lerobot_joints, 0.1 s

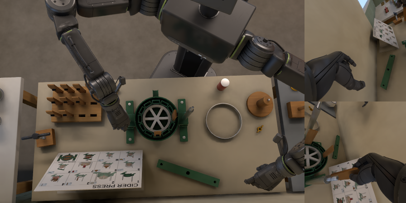R joints 113 47 -110 115 92 -44 -3, 497 -91 1078, 20 -9 -98, 38 93 -1, 7, tips 14 33 103, 18 53 104, 3 52 102, -9 33 55, -18 33 50. L joints 125 98 -103 116 96 -68 1, 432 399 1141, 10 -4 -99, -93 34 -11, 32, tips 13 -9 104, 13 -70 106, 5 -36 62, -9 -34 56, -18 -32 50. Torso joints 748. Base. Camera 550 77 2048, -18 -11 -98, -50 87 0
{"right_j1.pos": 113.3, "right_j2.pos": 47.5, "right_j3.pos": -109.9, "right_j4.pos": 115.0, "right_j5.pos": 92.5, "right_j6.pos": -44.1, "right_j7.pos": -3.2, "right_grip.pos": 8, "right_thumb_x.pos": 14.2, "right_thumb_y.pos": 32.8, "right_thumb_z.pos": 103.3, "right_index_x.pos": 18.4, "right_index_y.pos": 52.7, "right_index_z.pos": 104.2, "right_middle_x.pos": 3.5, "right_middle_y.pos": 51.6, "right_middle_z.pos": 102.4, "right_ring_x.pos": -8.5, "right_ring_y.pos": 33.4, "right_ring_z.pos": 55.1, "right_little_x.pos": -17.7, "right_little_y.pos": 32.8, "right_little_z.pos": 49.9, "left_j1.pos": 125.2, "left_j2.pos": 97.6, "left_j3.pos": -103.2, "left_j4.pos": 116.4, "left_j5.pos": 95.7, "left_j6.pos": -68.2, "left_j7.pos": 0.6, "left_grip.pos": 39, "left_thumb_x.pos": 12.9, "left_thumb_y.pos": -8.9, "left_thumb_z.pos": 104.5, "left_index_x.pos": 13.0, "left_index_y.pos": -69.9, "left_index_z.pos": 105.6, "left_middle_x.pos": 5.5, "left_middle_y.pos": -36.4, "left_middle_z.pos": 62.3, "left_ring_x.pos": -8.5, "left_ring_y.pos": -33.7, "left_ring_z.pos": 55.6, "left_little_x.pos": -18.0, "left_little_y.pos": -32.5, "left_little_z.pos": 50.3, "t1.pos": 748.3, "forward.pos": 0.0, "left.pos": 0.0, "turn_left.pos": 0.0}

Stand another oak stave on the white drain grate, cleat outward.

{"right_j1.pos": 115.1, "right_j2.pos": 38.2, "right_j3.pos": -105.9, "right_j4.pos": 118.5, "right_j5.pos": 94.2, "right_j6.pos": -44.4, "right_j7.pos": 0.9, "right_grip.pos": 0, "right_thumb_x.pos": 14.9, "right_thumb_y.pos": 40.9, "right_thumb_z.pos": 100.6, "right_index_x.pos": 18.0, "right_index_y.pos": 47.6, "right_index_z.pos": 102.5, "right_middle_x.pos": 3.5, "right_middle_y.pos": 48.3, "right_middle_z.pos": 101.0, "right_ring_x.pos": -8.6, "right_ring_y.pos": 33.5, "right_ring_z.pos": 54.8, "right_little_x.pos": -18.2, "right_little_y.pos": 32.8, "right_little_z.pos": 49.6, "left_j1.pos": 125.2, "left_j2.pos": 97.6, "left_j3.pos": -103.2, "left_j4.pos": 116.4, "left_j5.pos": 95.8, "left_j6.pos": -68.2, "left_j7.pos": 0.6, "left_grip.pos": 40, "left_thumb_x.pos": 12.9, "left_thumb_y.pos": -8.7, "left_thumb_z.pos": 104.6, "left_index_x.pos": 13.0, "left_index_y.pos": -69.8, "left_index_z.pos": 105.6, "left_middle_x.pos": 5.5, "left_middle_y.pos": -36.6, "left_middle_z.pos": 61.7, "left_ring_x.pos": -8.6, "left_ring_y.pos": -33.9, "left_ring_z.pos": 55.4, "left_little_x.pos": -17.8, "left_little_y.pos": -32.5, "left_little_z.pos": 50.0, "t1.pos": 748.2, "forward.pos": 0.0, "left.pos": 0.0, "turn_left.pos": 0.0}
